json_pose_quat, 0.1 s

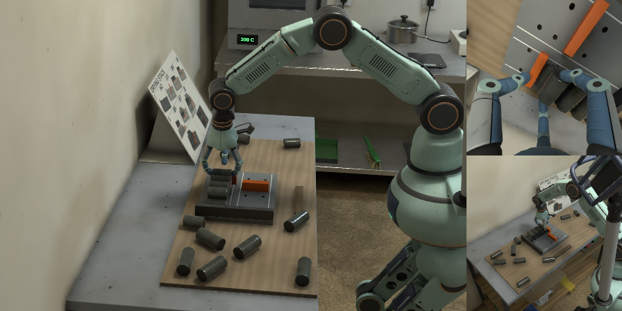R 569 -5 93, 0 -15 -99, 2 99 -15, 57, tips 0 -34 146, 34 17 146, -33 17 146. Base. Camera 373 1714 993, 9 -89 -44, -99 -10 2
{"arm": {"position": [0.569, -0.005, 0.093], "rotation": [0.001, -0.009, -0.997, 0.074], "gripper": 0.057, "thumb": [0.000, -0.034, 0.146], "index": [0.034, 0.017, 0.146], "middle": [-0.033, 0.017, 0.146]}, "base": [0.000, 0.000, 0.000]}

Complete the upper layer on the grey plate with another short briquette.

{"arm": {"position": [0.569, -0.003, 0.088], "rotation": [0.000, -0.009, -0.997, 0.074], "gripper": 0.042, "thumb": [0.000, -0.036, 0.146], "index": [0.029, 0.017, 0.145], "middle": [-0.029, 0.017, 0.145]}}
